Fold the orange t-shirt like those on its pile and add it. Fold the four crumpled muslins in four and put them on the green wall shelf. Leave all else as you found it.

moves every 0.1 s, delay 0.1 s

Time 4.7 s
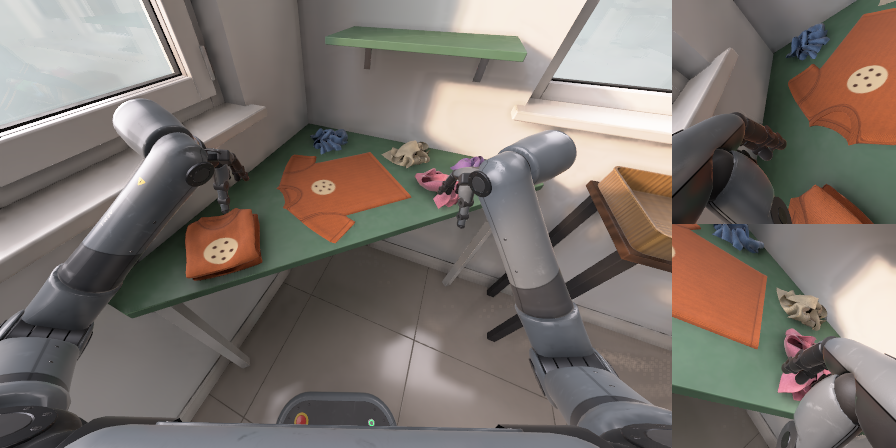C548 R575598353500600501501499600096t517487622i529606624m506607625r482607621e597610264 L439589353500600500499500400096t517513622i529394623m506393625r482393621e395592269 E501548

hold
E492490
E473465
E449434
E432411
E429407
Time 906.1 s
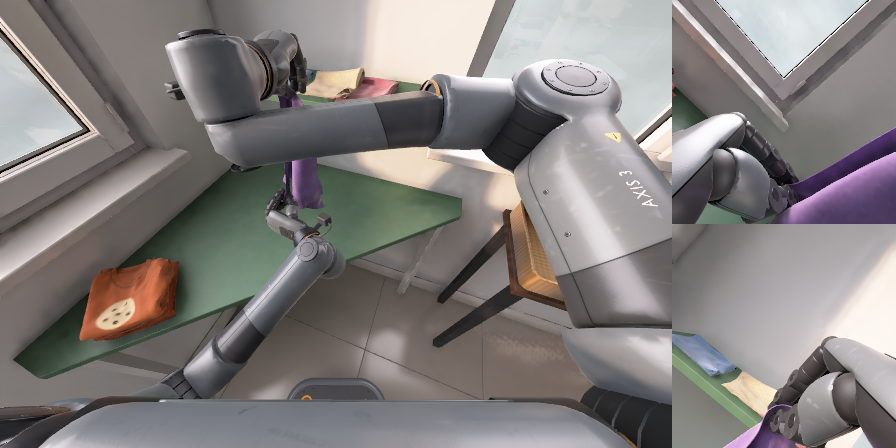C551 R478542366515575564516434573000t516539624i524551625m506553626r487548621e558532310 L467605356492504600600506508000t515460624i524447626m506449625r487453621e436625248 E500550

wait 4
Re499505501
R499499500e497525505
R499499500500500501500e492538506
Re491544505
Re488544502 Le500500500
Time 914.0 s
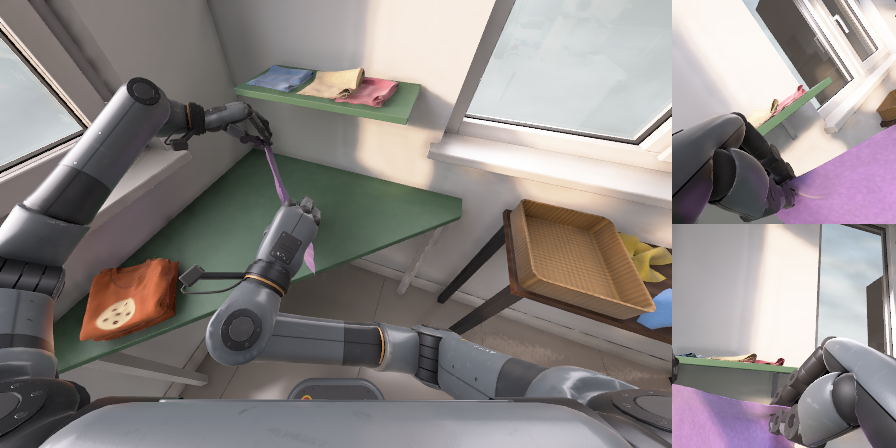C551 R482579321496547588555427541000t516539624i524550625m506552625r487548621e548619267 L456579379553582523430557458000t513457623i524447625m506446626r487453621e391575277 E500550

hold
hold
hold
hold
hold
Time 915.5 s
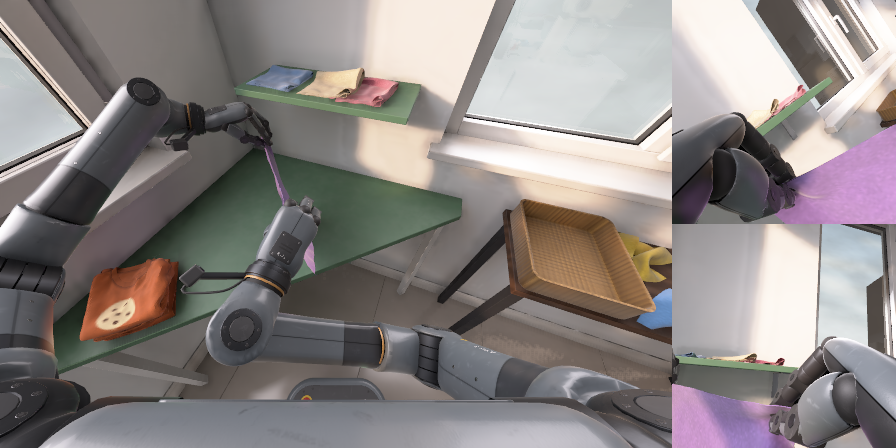C551 R482579321496547588555427541000t516539624i524550625m506552625r487548621e548619267 L456579379553582523430557458000t513457623i524447625m506446626r487453621e391575277 E500550

hold
R501503499e502503495 L500503502501499500500
R502507500e503506490 L501507503
R503512502e505507486 L502512504502498501500
R504516503e508506488 L503516505503498501500
R505518504 L505519505502498501500
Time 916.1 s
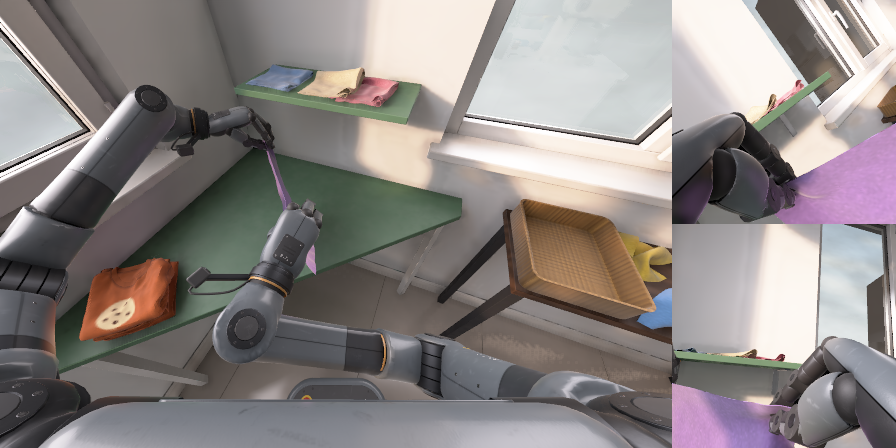C551 R483584322496547588555428541000t516539624i524550625m506552625r487548621e550621263 L457584380551582525430557458000t513457623i524447625m506446626r487453621e392577277 E500550

R507519505 L507520506501498500500
R509520506500500499500 L508520507501498500500
R510519506 L510519507
R512517506500500498500 L512517507500498499500
R515517506 L514517508
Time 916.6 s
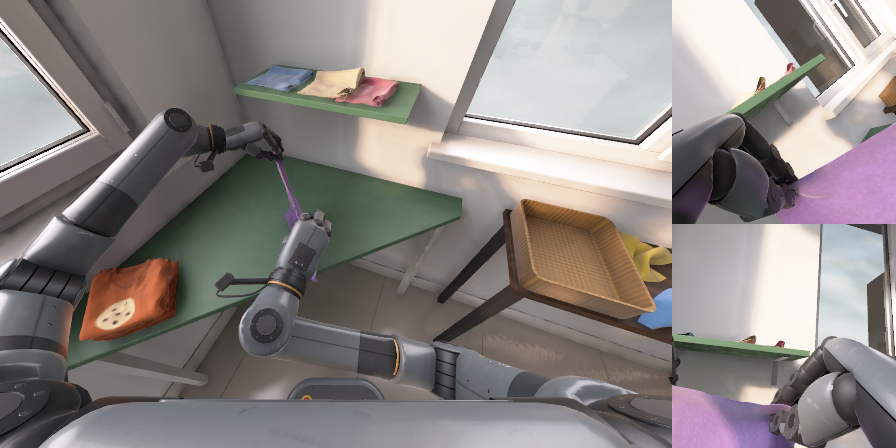C551 R487594326497547588554426541000t516539624i524550625m506552625r487548621e558623260 L462594383551582527431557456000t513457623i524447625m506446626r487453621e395581278 E500550

R516516506499499498500 L516516508500498499500
R517516506499499497500 L518516508
R519515506499500497500 L518515509500499499500
R520514507499500497500 L518514509500499499500e510503508
R520514507499500497500 L519514509500498498500
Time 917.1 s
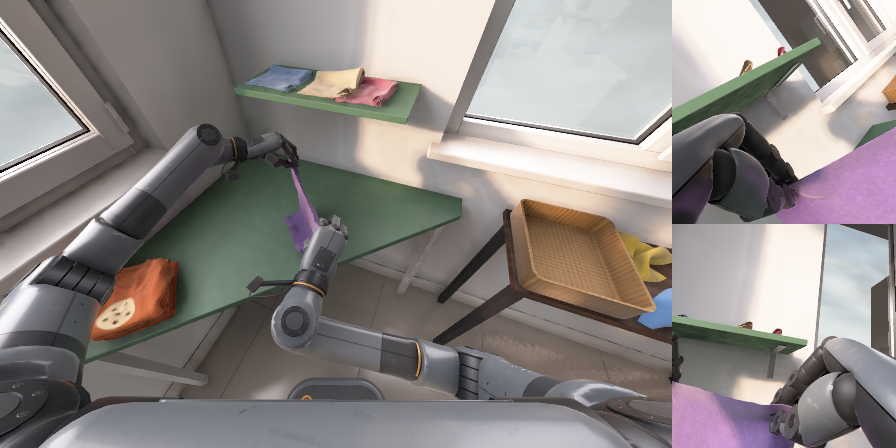C551 R497603330499548588550424542000t516539624i524550625m506552625r487548621e569623258 L471603387552581527432558455000t513457623i524447625m506446626r487453621e401585282 E500550

R520515506499500497500e524496498 L519514509
R520515506499500497500 L520514509500498499500
R520514507499500497500 L519513509500498499500
R520514506499500497500 L518514509500498498500
R519514506500500497500 L517513509
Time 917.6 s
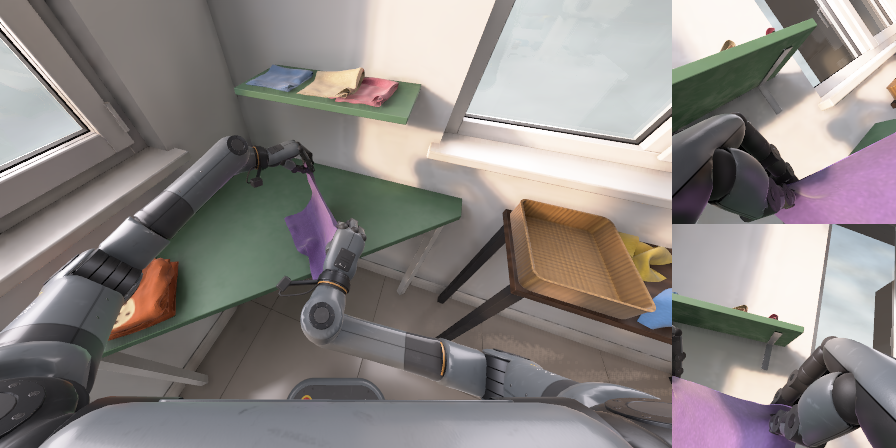C551 R507611334501549587546422543000t516539624i524550625m506552625r487548621e580620257 L481610392553580528435559452000t513457623i524448625m506446626r487453621e408588286 E500550

R518515507500500497500 L517514508500498499500
R518515507499499497500 L517514509500497499500
R518514506 L517514509500498498500
R519514507500500498500 L517514509500498498500
R519514507500500497500 L517513509500497498500
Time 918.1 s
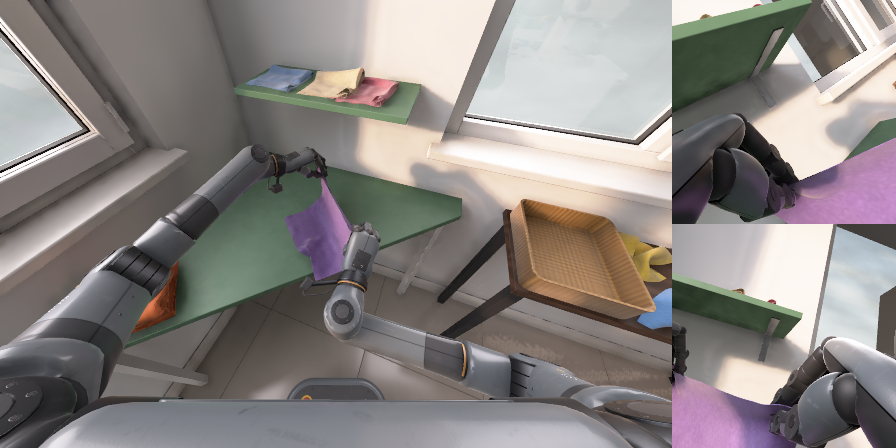C551 R516618339503549587542420543000t516539624i524550625m506552625r487548621e589618255 L491618396554579528438560450000t513457623i524448625m506446626r487453621e417591290 E500550

R518514507499500497500e516492500 L517513509
R519514507499500497500 L517513509500498498500
R519514507 L517513509500497498500
R519514507500500498500 L518513510500497498500
R519514507500500497500 L517512510500498498500
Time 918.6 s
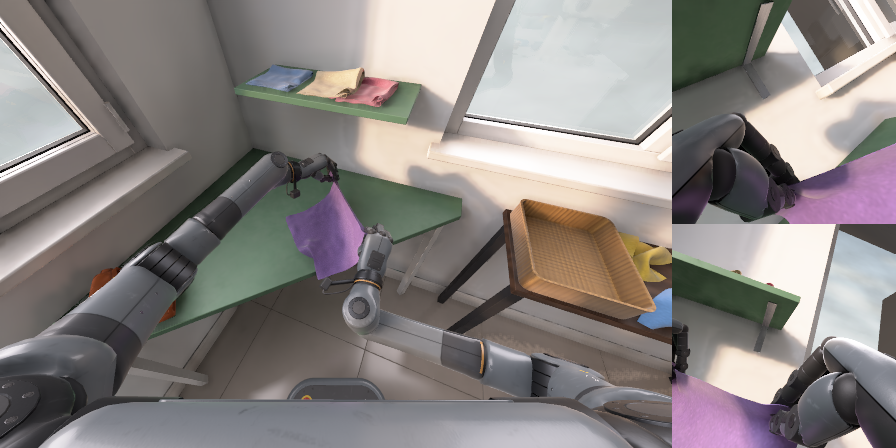C551 R526626343505549587538419544000t516539624i524550625m506551625r487548621e596614254 L501626400556578529442562447000t513457623i524448625m506446626r487453621e427593294 E500550

R517513506 L516511508500498498500
R515511505499500498500 L514510507500497498500
R512508504499500498500 L510507506
R508505503 L506505504
R505503501500500499500 L502502503
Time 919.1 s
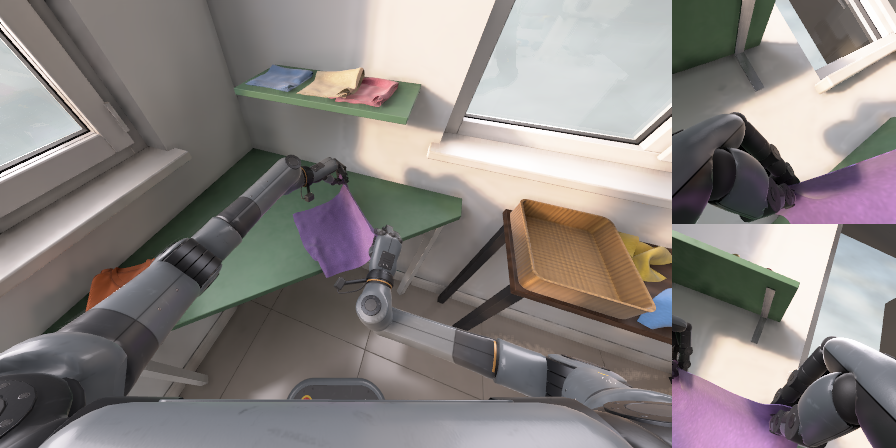C551 R533631346506549587535418544000t515539624i524550625m506551625r487548621e599612254 L507631403557577530444563446000t513457623i524448625m506446626r487453621e436594296 E500550

L500500502
hold
Rm500490495
hold
R502499500 L500498502499499499500
R504497500 L502496502
R507495501 L505494502
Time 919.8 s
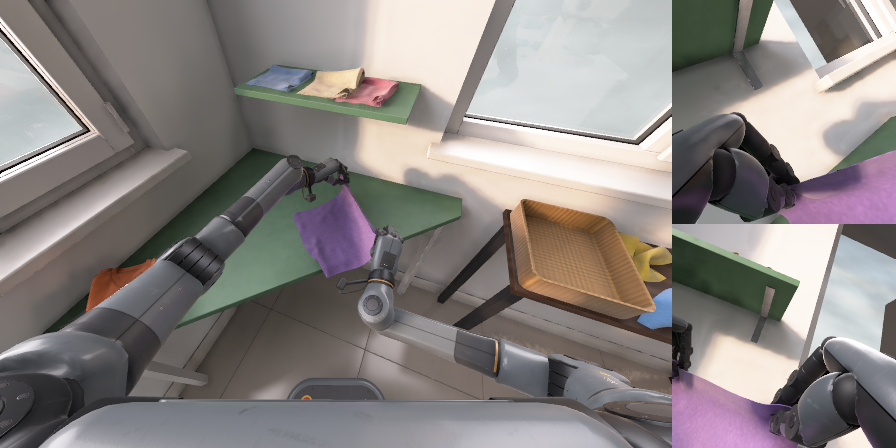C551 R534631346506549587535417544000t515539624i524550625m506551625r487548621e600611253 L508631404557577530445563445000t513457623i524448625m506446626r487453621e437593297 E500550

R509495502 L507493502
R510495503499499499500 L509493503499498499500
R511495503 L510494503
R512496504 L511496503499499499500
R512498504500500499500e510491502 L511497504e507494505
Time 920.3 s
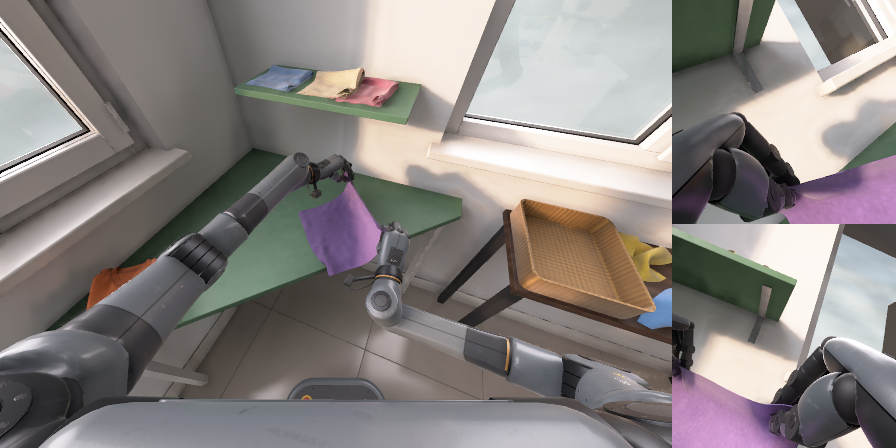C551 R538628348506550587534417545000t515539624i524550625m506552625r487548621e605608253 L513628405557577529446562444000t513457623i524448625m506446626r487453621e440592298 E500550

R512499505 L511498505499498499500
R512500505 L511499505
R511500504 L510499505
R510500504500499499500 L509500505
R508500503 L507500504
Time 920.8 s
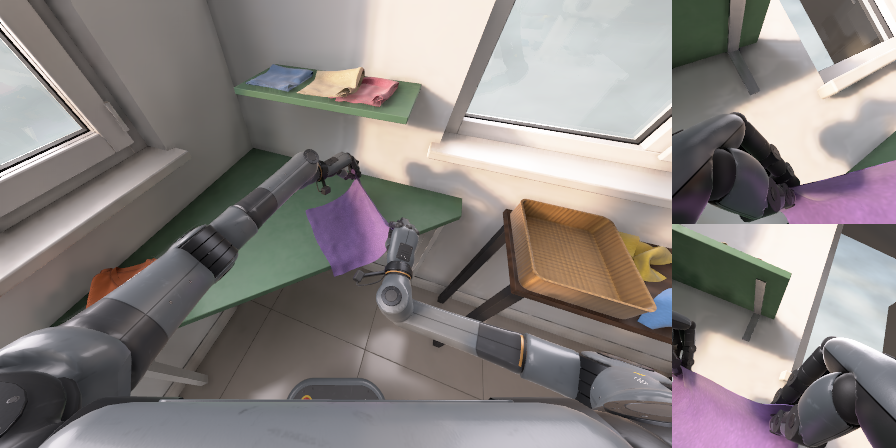C551 R544628351506549587533417545000t515539624i524550625m506552625r487548621e608604253 L519627407558576529447562442000t513457623i524448625m506446626r487453621e446588301 E500550

R506500502 L505500502
hold
L500499501
hold
hold
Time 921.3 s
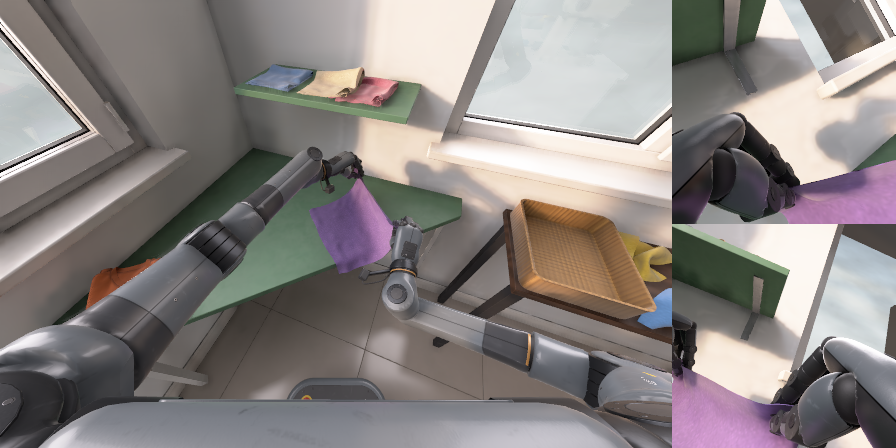C551 R546628351506549587532417545000t515539624i524550625m506552625r487548621e609603253 L521627408558576529447562442000t513457623i524448625m506446626r487453621e448587301 E500550

hold
R498500498499501500500 L497500498500500501500
R494500496497503501500 L493500496500501501500
R489499494496504502500 L489500495500502501500
R486498493496505503500 L487500493500503502500
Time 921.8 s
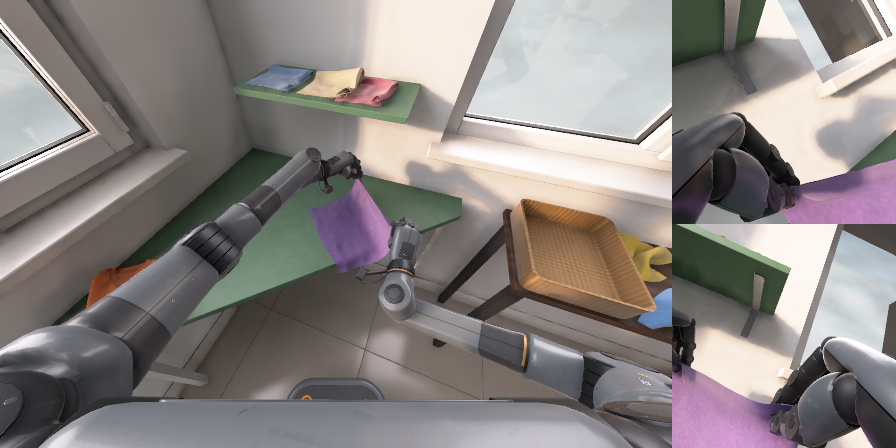C551 R544628350508552585535419547000t515539624i524550625m506552625r487548621e607606253 L518627407557577528446561443000t513457623i524447625m506446626r487453621e444588301 E500550

R484499492496505503500 L484501491500504502500
R482499491496505502500 L482500490500504502500
R481500491 L481501490500503502500
R482501491499502501500 L482502491501503501500
R483504491e488507503 L482505491
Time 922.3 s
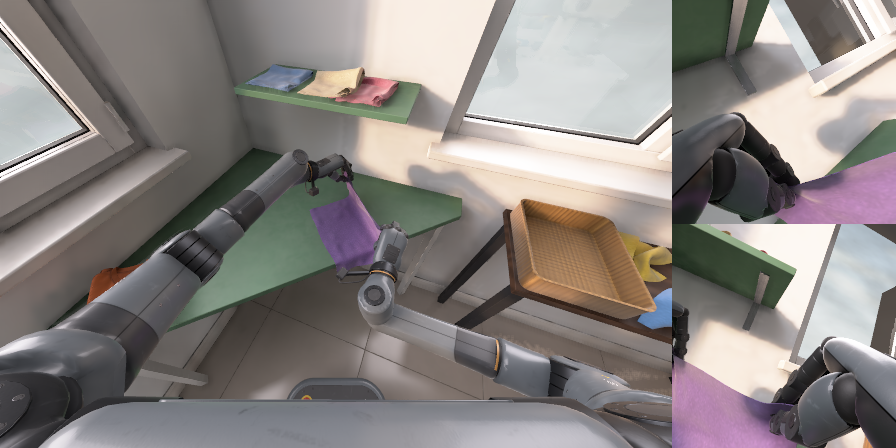C551 R535628346512557581541422548000t515539624i524550625m506552625r487548621e598613253 L509628402556579526440560447000t513457623i524448625m506446626r487453621e435591297 E500550

R482506491 L482507492500502500500
R482508492 L482510492
R483511492 L481511492501501500500
R483512493 L482512492
R483512493 L483512492501501500500
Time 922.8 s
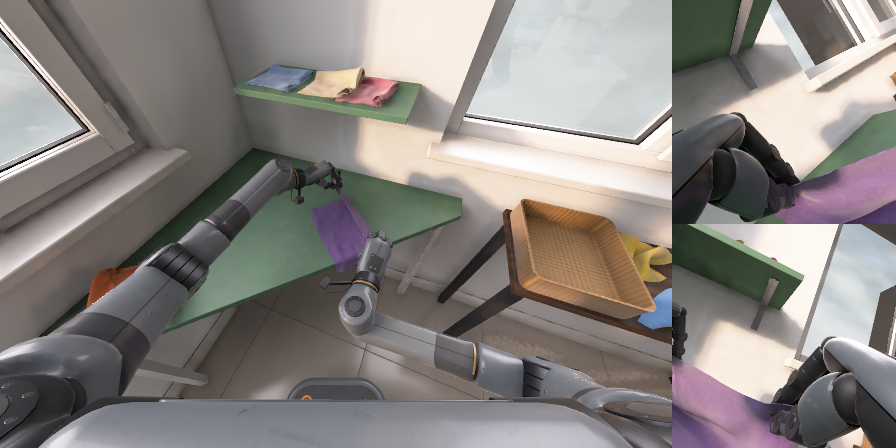C551 R525633341513557581541422548000t515539624i524550625m506552625r487548621e590617254 L500633397556579526439560449000t513457623i524448625m506446626r487453621e429595293 E500550

R484512493 L484512493e491503494
R485512493 L485513493501502500500e493503495
R486513493499500501500 L485514493
R486513493 L485514494501501500500
R487513494 L487513495501501500500
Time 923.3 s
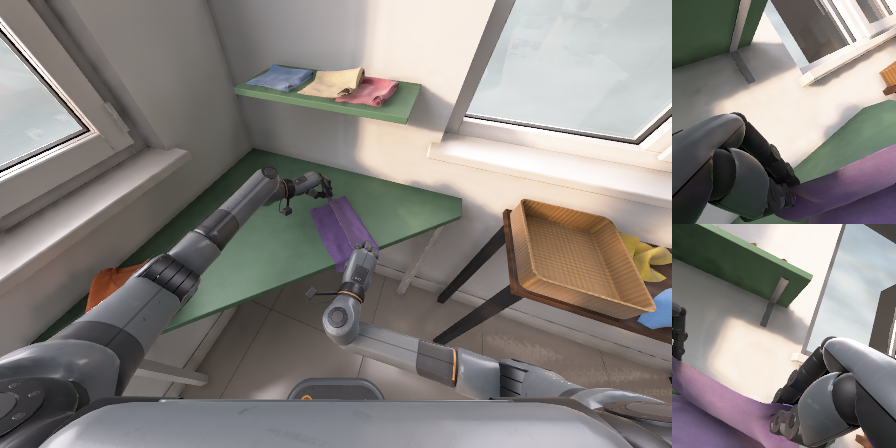C551 R517640337512557581542423548000t515539624i524550625m506552625r487548621e583621253 L491640394556578526438561451000t513457623i524448625m506446626r487453621e425598289 E500550

R490512495 L489512495
R493509496499500501500 L493508496500501499500
R495506497 L495506498
L497504499
hold
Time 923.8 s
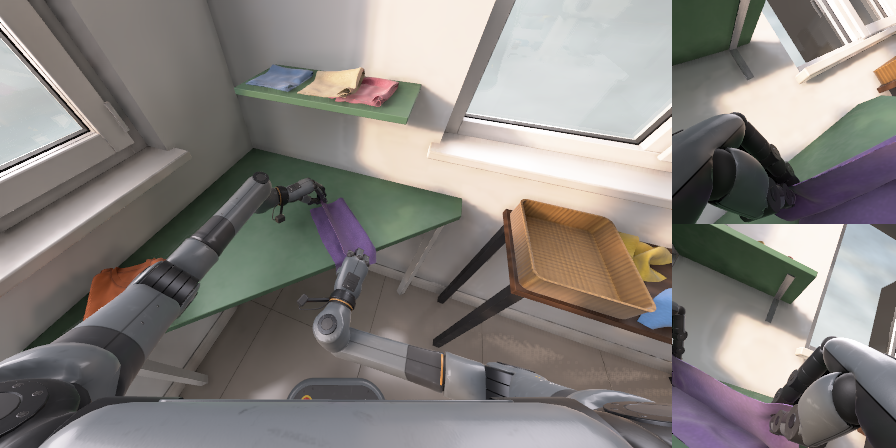C551 R513644336512558581542424549000t515539624i524550625m506552625r487548621e579622252 L487644392557578526438562452000t513457623i524448625m506446626r487453621e425600287 E500550

hold
hold
hold
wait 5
R499501499 L499501499
R497502498 L498502498
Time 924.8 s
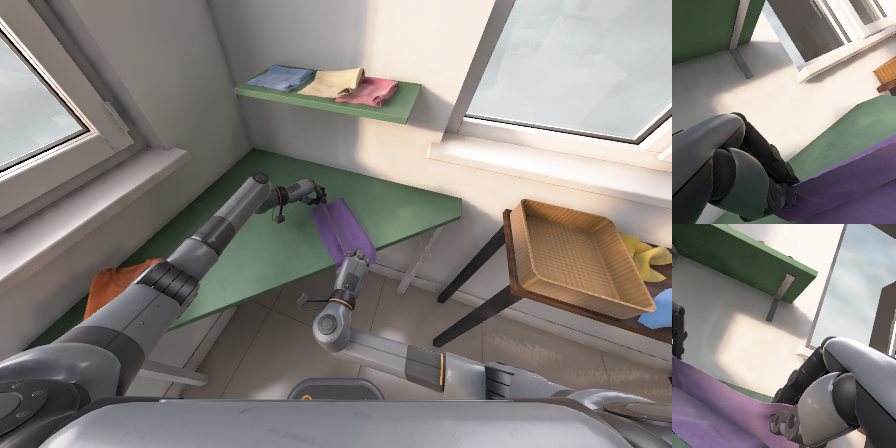C551 R513644336512558581542424549000t515539624i524550625m506552625r487548621e579622252 L487644392557578526438562452000t513457623i524448625m506446626r487453621e425600287 E500550

R496503497500499501500 L496504498501501500500
R495505496 L495505497
R494506495 L494506496
R492506495500500501500 L493506496
R492506495 L492506496
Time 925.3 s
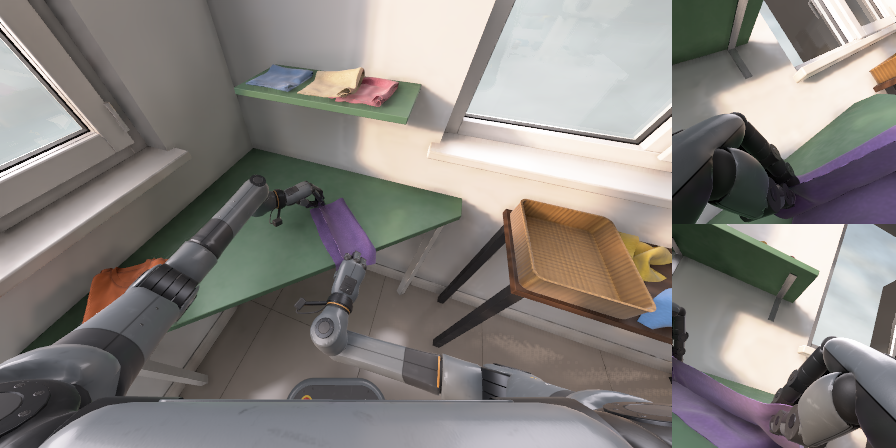C551 R510647334510558581543424549000t515539624i524550625m506552625r487548621e576623252 L485647390557578526437562453000t513457623i524448625m506446626r487453621e424601286 E500550

R492506495 L491506496
R493505496 L492506496
R494505497 L494505497
R495504497 L495503498
R496502498 L496502498
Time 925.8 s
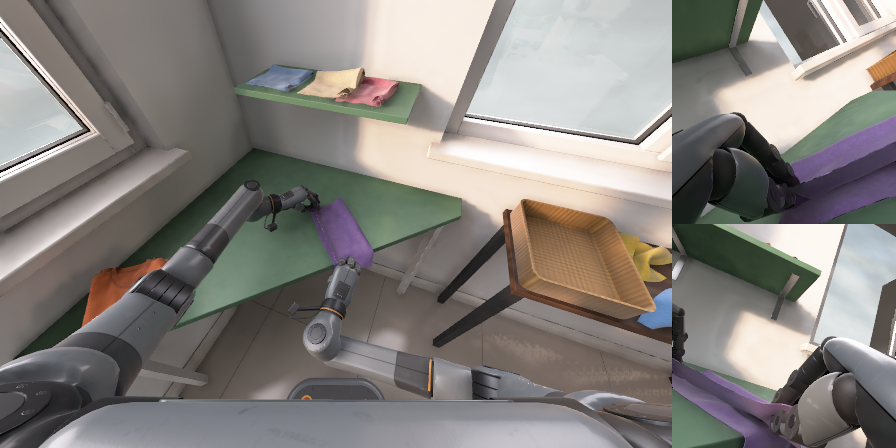C551 R506650332510558581543424549000t515539624i524550625m506552625r487548621e573624251 L481650388557578526437562453000t513457623i524448625m506446626r487453621e423602284 E500550

R498501499e500499503 L498501499
R500500499
hold
hold
R500499500t505530486 L500499500t507472487i498521491
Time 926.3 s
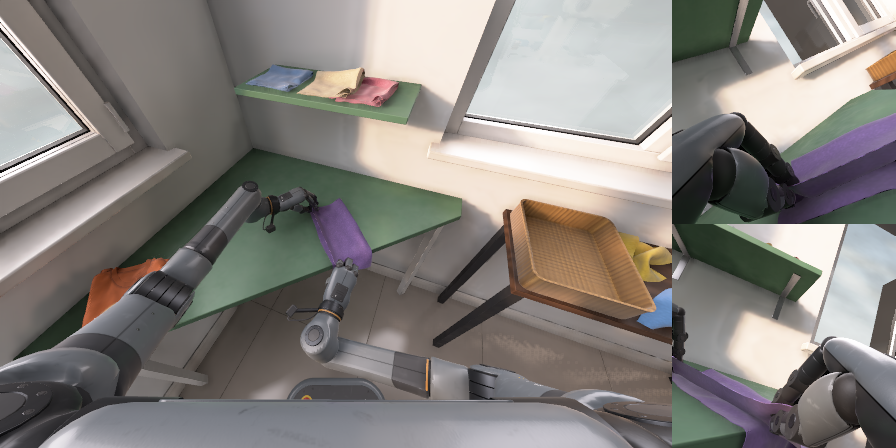C551 R506651332510558581543424549000t515539624i524550625m506552625r487548621e573624252 L480650388557578526437562453000t513457623i524448625m506446626r487453621e423603284 E500550

R499498500t504520492i499491496m500497497r499506501 L499498500t506483492i499512495m500505496r499494500
R498497500t502499498i501510501m500510500r499515501 L499498500t504504498i501492500m500490499r498480502
R498496500t501484500i502519500m500518500r498523500 L499498500t504519500i502482500m500485499r498480500
R498497499t501480500i502518500m500515500r498517499 L498498500t504521500i502479499m500486499
R497497499i501515499m500512500 L498497499m500489500r499493498
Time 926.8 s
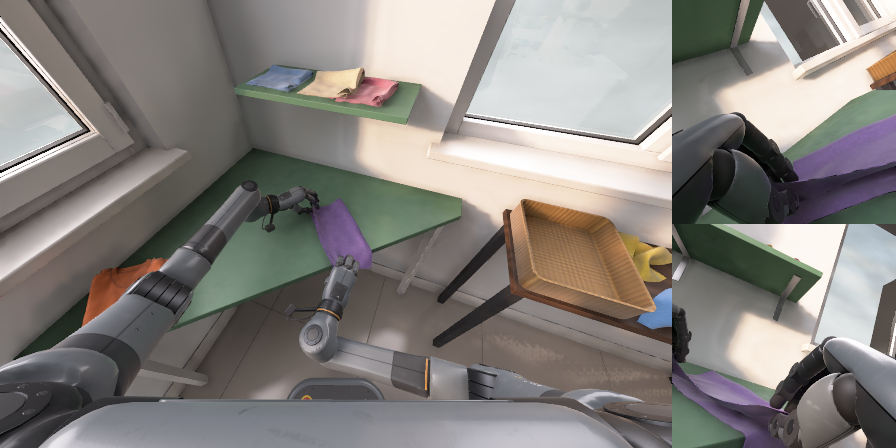C551 R505649332510558581543424549022t517528624i525566625m506567625r486568621e572624252 L480649388557578526437562453021t517472623i525434625m506433625r486433622e422602284 E500550

R495497499t500493500i501507500r500504499 L497497499t500507501r499494499
R495497499i500502500 L496497499t500501500i500498500
R495497499r500502500 L495498499
R494497498 L494498498
R493497498 L494498497
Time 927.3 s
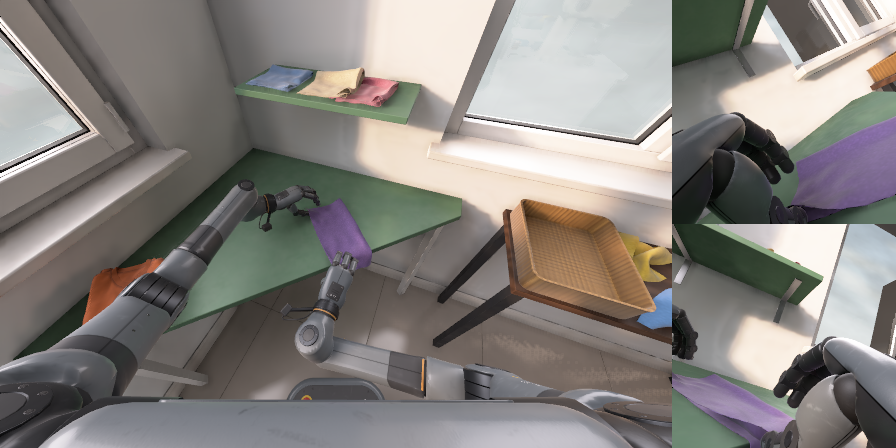C551 R502648331510558581543424549035t517521624i526572625m506573625r485572621e570624252 L477648387557578526437562453034t517478623i526427624m506428625r485427621e420602282 E500550

R493498497 L493498497
R492498497 L492498497
R491498496 L491498496
R490498496 L491498496
R490498496 L491498496
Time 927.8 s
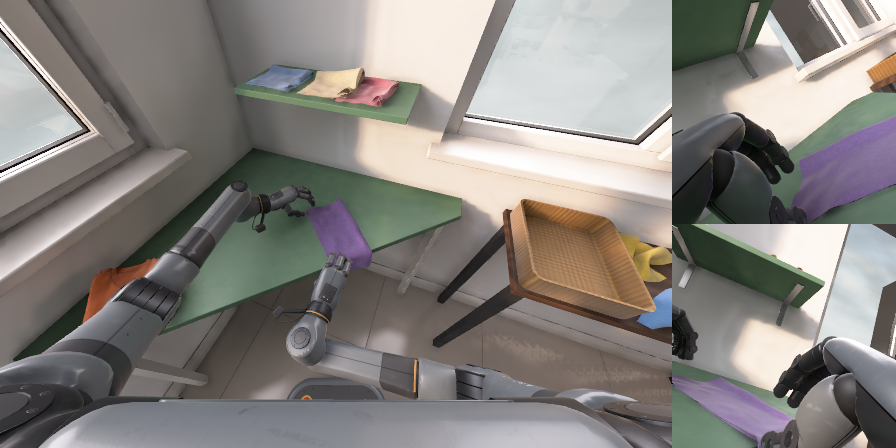C551 R498647329510558581543424549035t517521624i526572625m506573625r485572621e566625252 L473647385557578526437562453034t517478623i526427624m506428625r485427621e417603280 E500550

R491497496 L492498496
R492497496 L491498496
R491497496 L491496497e491497497
R491496496 L491496496
R492495497 L491496496
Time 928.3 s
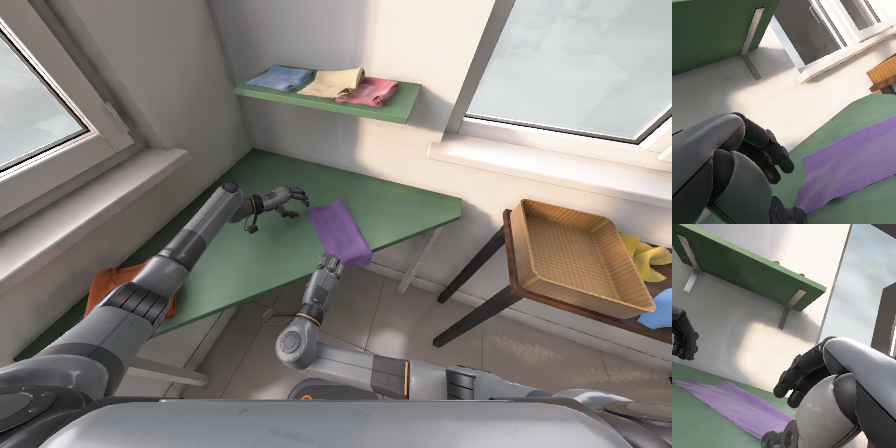C551 R493645327510558581543424549035t517521624i526572625m506573625r485572621e562625251 L468645383557578526437562453034t517478623i526427624m506428625r485427621e413602278 E500550

R492495497 L492496496
R495497498
L498499499
hold
hold
hold
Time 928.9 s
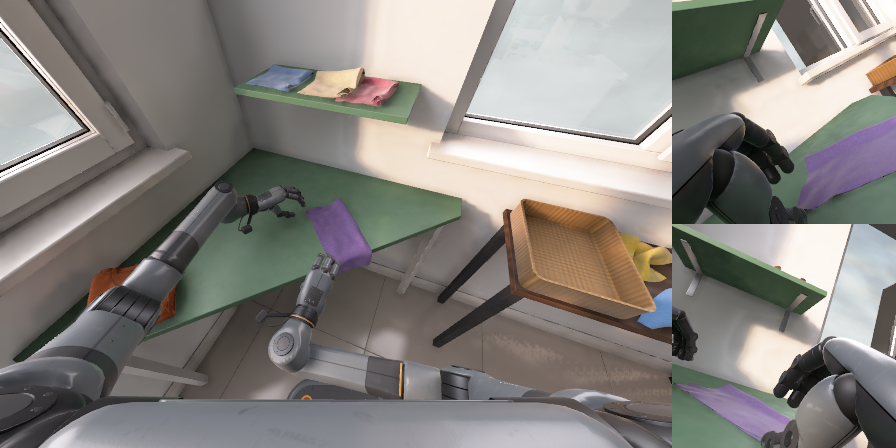C551 R490644326510558581543424549035t517521624i526572625m506573625r485572621e561625251 L466644382557578526437562453034t517478623i526428624m506428625r485427621e411602276 E500550

hold
Le497496502
Le492489504
Le489485506
L499500500e490485507
R502500499500498500500t500495500i500505500m500505500r500505500 L499498498500499500500t500506500i501495500m500494499r500494500e489489501
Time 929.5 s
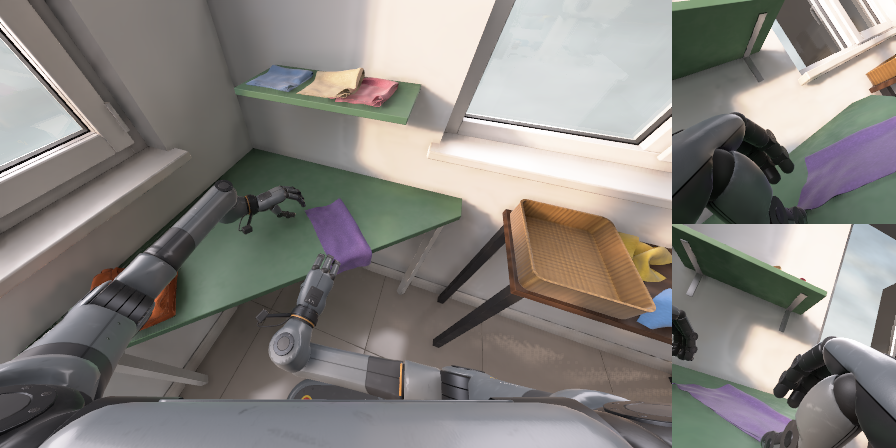C551 R491644326510558581543424549035t517521624i526572625m506573625r485572621e561625251 L466644382557578526437562453034t517478623i526428624m506428625r485427621e407597279 E500550

R505498498500496499500t500489500i501511500m500510500r499511500 L500495493501497500500t500512500i501489500m500489499r499489500e485494491
R510497496500493498500t500485500i501515500m500515500r499513500 L501490485502494500500t500516500i501484500m500484500r499486501
R514495494500491497500t500482500i502517500m500517500r499516500 L501485478503492499500t500518500i502483500m500483500r499484500
R518494494501488496500t500484500i501515500m500515500r499514500 L502483473504490498500t500515500i501486500m500486500r499486500
R521494495501485495500r499511500e548486506 L503481469505488498500
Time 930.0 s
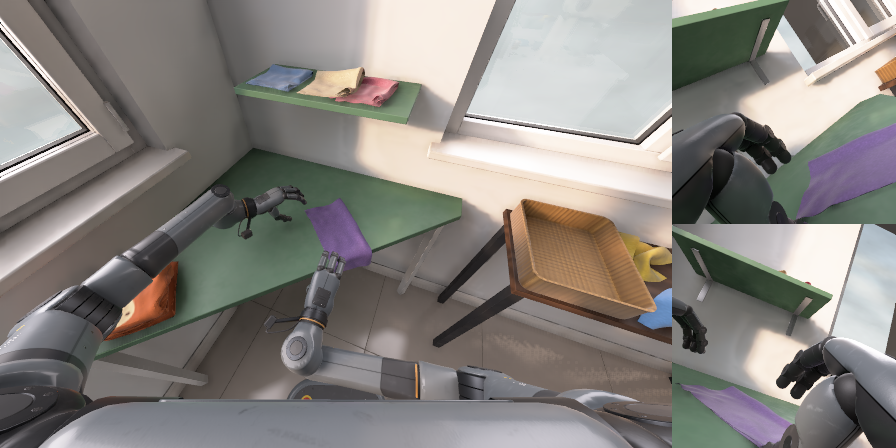C551 R495642324503558581534423554070t517504624i528590625m506590625r484589621e575623252 L466639375555576534442564449071t517497624i528409625m506409624r484410621e395593267 E500550

R523495496501484495500e551481507 L505484466505487499500m500496500
R524497497501484496500e548478506 L506489465505486499500r500498500
R524499499502485496500e546474506 L508494465506486499500
R524499501502484496500 L511497465506485499500
R524500502502484497500 L516500463506485500500e495497488
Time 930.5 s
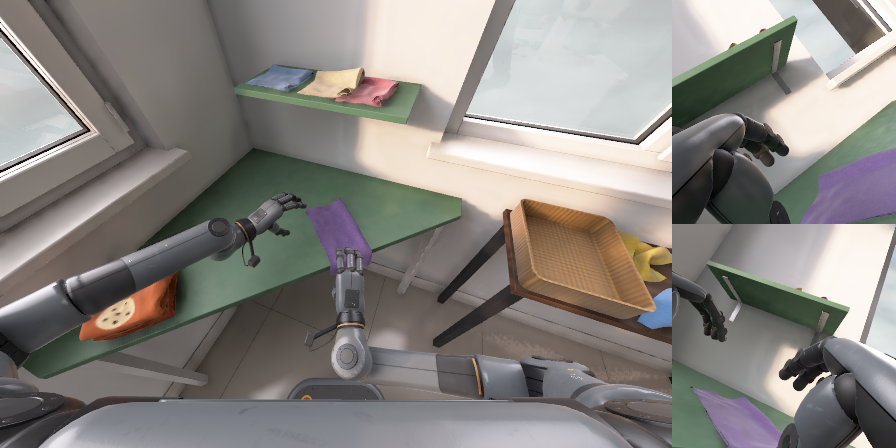C551 R507640323484557581510420559085t517496624i528597625m506597625r483597621e600610256 L469633357544571554457570443084t517504623i528403625m506403624r483403621e383580256 E500550

R525501503503483497500 L521501462507484500500e501512486
R525501504503483497500 L525501463507484500500e507524487
R524502505503484497500 L528501464507484500500e514534487
R520503505503484498500 L530501468507485501500e521541486
R517502505504485498500 L531501472506486501500
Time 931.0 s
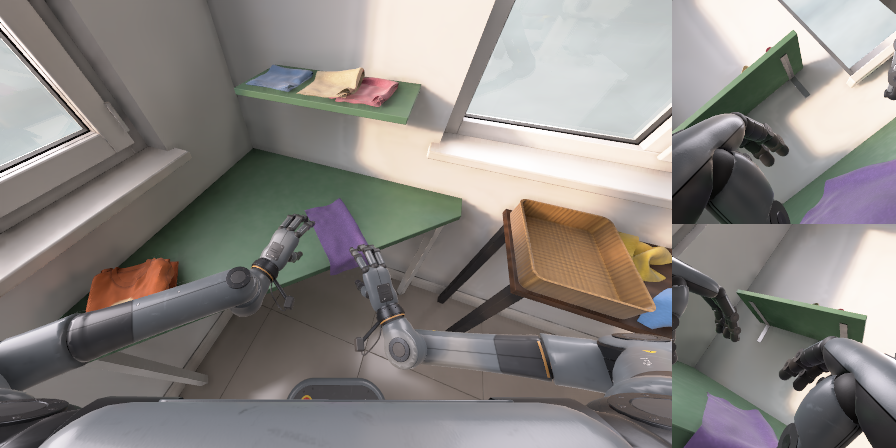C551 R519641325463555575487417554085t517496624i528597625m506597625r483597621e617591260 L481633338525564573475577441084t517504623i528403625m506403624r483403621e388594249 E500550

R514503506504486498500 L534504476506486500500
R511505507503486498500 L539509479506486500500
R509507508503486498500 L544516481506486500500
R508509508503486498500 L546522483506486500500
R506512508503488498500 L541527486505488500500
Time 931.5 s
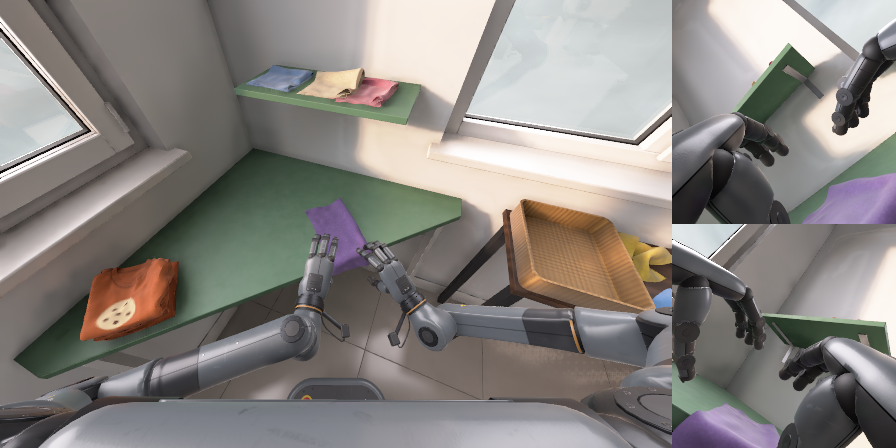C551 R526644328446552566471415543085t517496624i528597625m506597625r483597621e620581266 L501638327503555583490583445084t517504623i528403625m506403624r483403621e415619242 E500550

R504514508503492499500 L530530491505492500500e545518500
R501519506503495500500e488506517 L517532495504495501500e530510503
R499526504502497501500e482509524 L506532500503498501500e519505504
R498528503502499501500e479511524 L501529502502500501500
R497524502e480512519 L500523503501501501500
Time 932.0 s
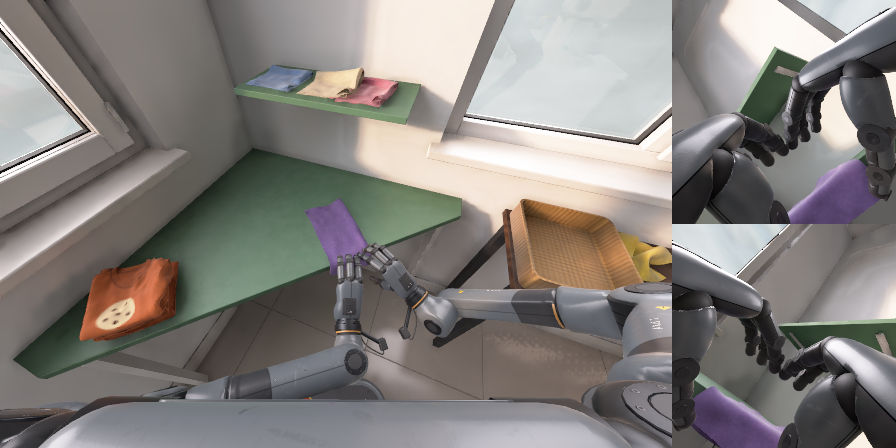C551 R527654332439549562466413535084t517496624i528597625m506597625r483597621e612584276 L511655324492548587495587451084t517504623i528403625m506403624r483403621e432625243 E500550

R498516500501501500500i500500499e486508512 L500515502
R499507499e493504506 L501506501500501500500i500499500
Ri500501499
L500500500i500498500
Ri500501500
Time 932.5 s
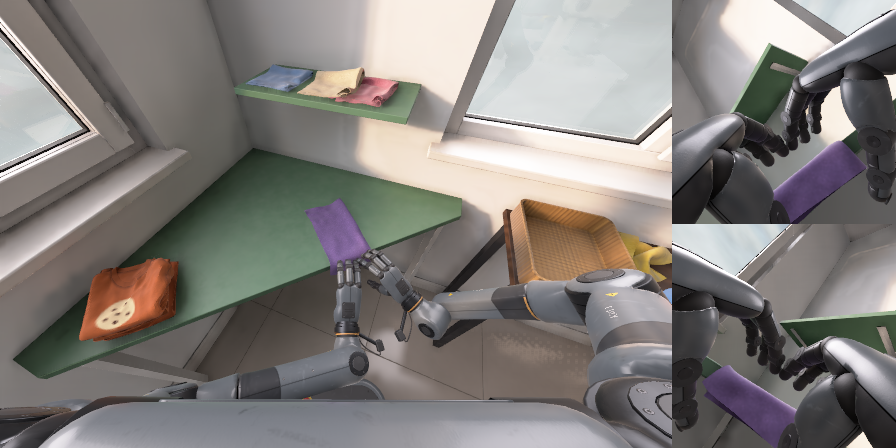C551 R526660332439547563467412534084t517496624i528597624m506597625r483597621e608586279 L511660325493547588495588452084t517504623i528404625m506403624r483403621e433625244 E500550

R499499499500501499500 L498500499
R501497497i500501500 L495499498i500498499
R504494495499502498500 L491500495
R508492494498503496500 L487500492
R509490493498504496500 L483500490i500501500
R511488492498505496500 L479500489
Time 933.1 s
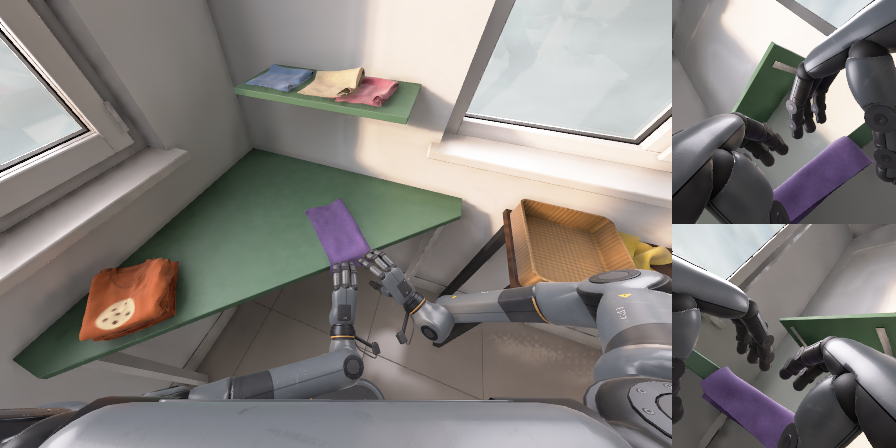C551 R529657330443551565464414537085t517496624i528597624m506597625r483597621e613582276 L507660322493548588494587452085t517504623i528402624m506403624r483403621e427624241 E500550

R511488491498505495500 L478500488
R510489492498504496500 L481500489
R508491494499503497500 L485500492
R506494496499503498500 L489500494
R503497498 L493500497
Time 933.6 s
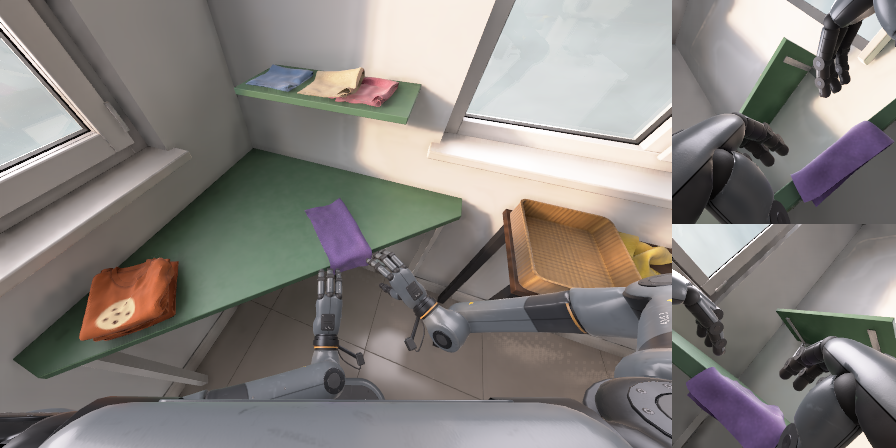C551 R534652326452557567462418542085t517496624i528597624m506597625r483597621e619576272 L497660316493548588494587452084t517504623i528403624m506403624r483403621e419621237 E500550

R502498499500500499500
hold
R500500500500500500500
hold
R499500500
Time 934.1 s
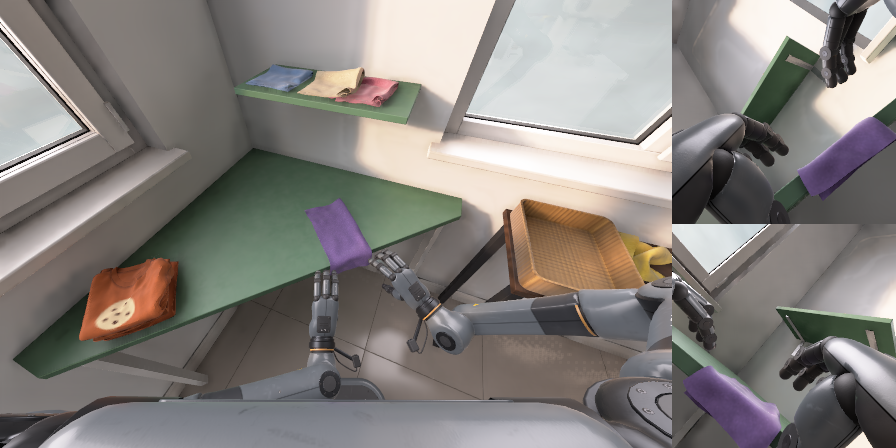C551 R535651326453558567461418543085t517496624i528597624m506597625r483597621e619575271 L496660316493548588494588452084t517504623i528403624m506403624r483403621e419621236 E500550

R497499501
R493498503498500500500e501501498
R489497504496499499500e502502494 Le500499503
R486496505495498498500e503503492
R482493506495498497500e503503492
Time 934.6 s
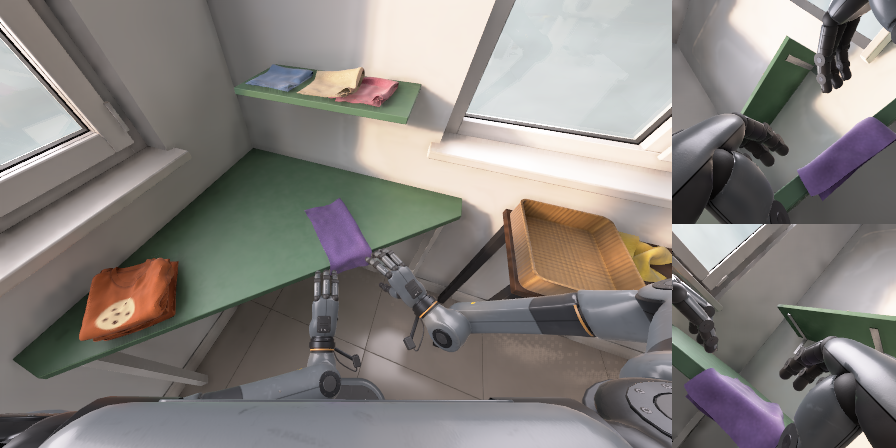C551 R532651327454561565460421546085t517496624i528597624m506597625r483597621e620576269 L496660316493547588494588452084t517504623i528403624m506403624r483403621e419621237 E500550

R480489506494497497500e504503489
R480486506494495496500e505503486
R482483505494494495500e506503484
R484480504494494495500e506502485
R486477503494493493500e506501485
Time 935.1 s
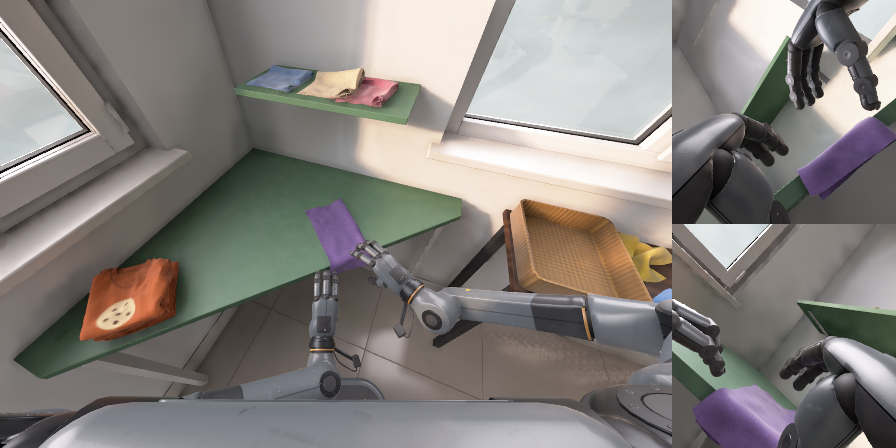C551 R521644330454571554450430551085t517496624i528597624m506597625r483597621e622578262 L496660316493548588494588452084t517504623i528403624m506403624r483403621e419621237 E500550

R490476500495492492500e506499484
R495475497496491491500e506498483
R499476495497491489500e506498483
R502477493497491488500e506498484
R505479490498491489500e505495486
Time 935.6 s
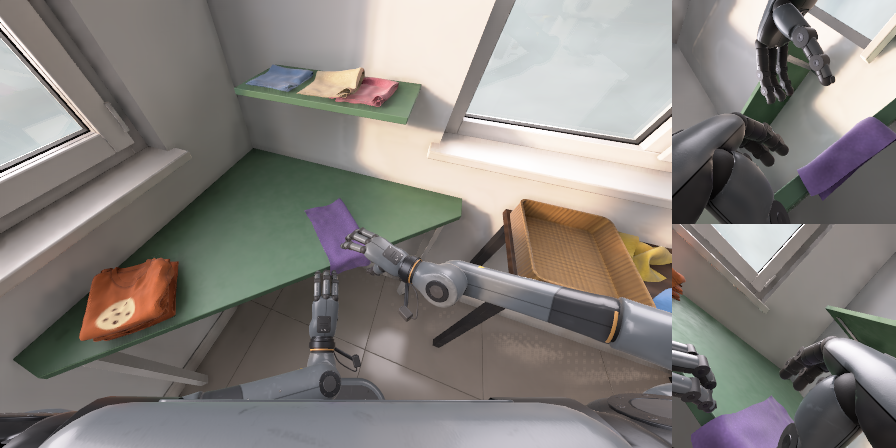C551 R518632328461583541432444547085t517496624i528597624m506597625r483597621e625577253 L496660316493548588494588452084t517504623i528403624m506403624r483403621e419621237 E500550

R508482490499492489500e504496487
R508485490499493489500e503497489
R509488491499494490500e502497491
R508491492499495492500e502497492
R506493493499497494500e501498494
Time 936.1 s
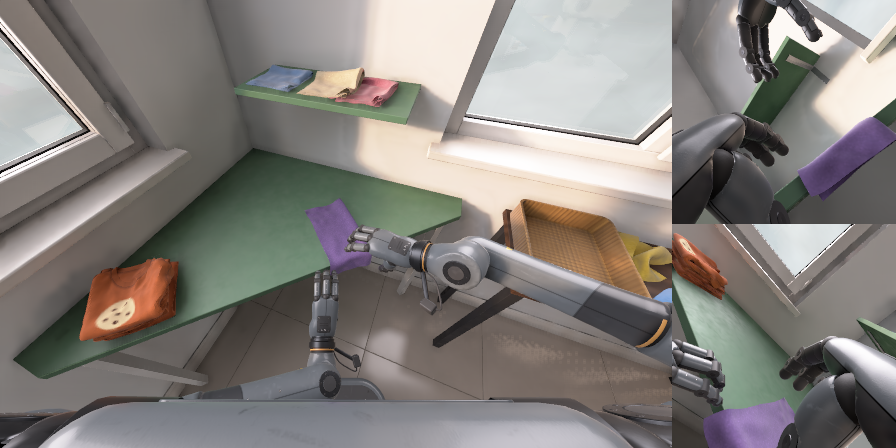C551 R524624323474590534416461538085t517496624i528597624m506597625r483597621e627575247 L496660316493548588494588452084t517504623i528403624m506403624r483403621e419621237 E500550

R504496496499498496500e501499497
R502498498e500500499
R500499500
hold
hold
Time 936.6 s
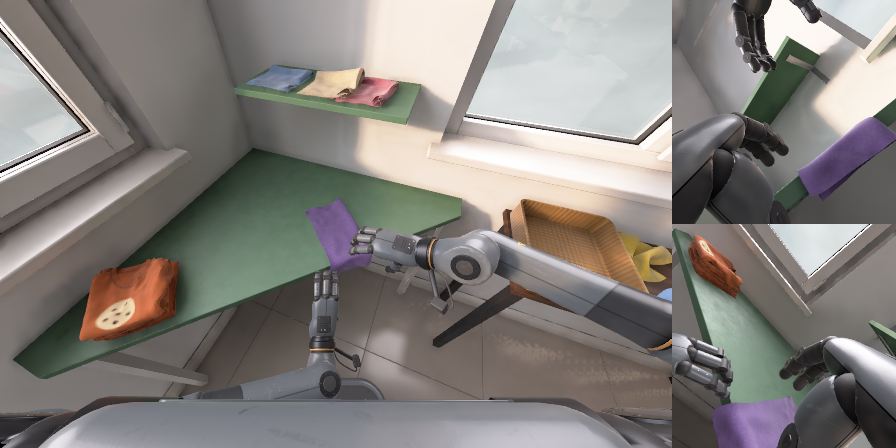C551 R525622321477592533414465537085t517496624i528597624m506597625r483597621e628575247 L496660316493548588494588452084t517504623i528403624m506403624r483403621e419621237 E500550

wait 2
R502505502500499505500
R506511505500499510500
R509515507500500511500 L502500501
R509515508500500511500
R507515507500501511500 L502500502
